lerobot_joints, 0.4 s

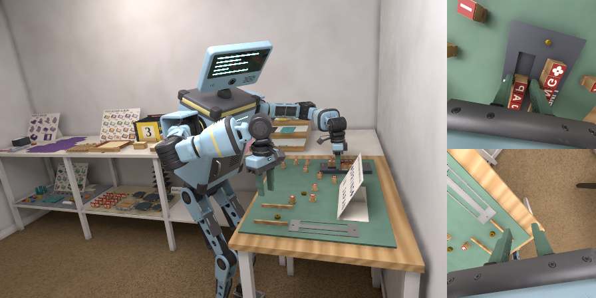R joints 114 54 -77 85 -90 104 39, 540 -374 214, 0 1 -100, -14 -99 -1, 36. L joints 95 56 -80 99 -101 86 65, 504 328 46, 2 0 -100, -39 92 -1, 31. Torso joints 445. Base. Camera 1053 -1119 633, -64 71 -29, 76 64 -11
{"right_j1.pos": 113.8, "right_j2.pos": 53.9, "right_j3.pos": -76.9, "right_j4.pos": 85.1, "right_j5.pos": -89.9, "right_j6.pos": 104.4, "right_j7.pos": 39.4, "right_grip.pos": 33, "left_j1.pos": 95.1, "left_j2.pos": 56.3, "left_j3.pos": -80.4, "left_j4.pos": 99.0, "left_j5.pos": -100.6, "left_j6.pos": 86.0, "left_j7.pos": 65.4, "left_grip.pos": 28, "t1.pos": 445.4, "forward.pos": 0.0, "left.pos": 0.0, "turn_left.pos": 0.0}

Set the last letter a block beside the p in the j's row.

{"right_j1.pos": 113.8, "right_j2.pos": 53.9, "right_j3.pos": -76.9, "right_j4.pos": 85.1, "right_j5.pos": -89.9, "right_j6.pos": 104.4, "right_j7.pos": 39.5, "right_grip.pos": 33, "left_j1.pos": 98.0, "left_j2.pos": 57.6, "left_j3.pos": -78.4, "left_j4.pos": 100.8, "left_j5.pos": -98.0, "left_j6.pos": 90.1, "left_j7.pos": 65.6, "left_grip.pos": 33, "t1.pos": 445.4, "forward.pos": 0.1, "left.pos": 0.0, "turn_left.pos": 0.0}
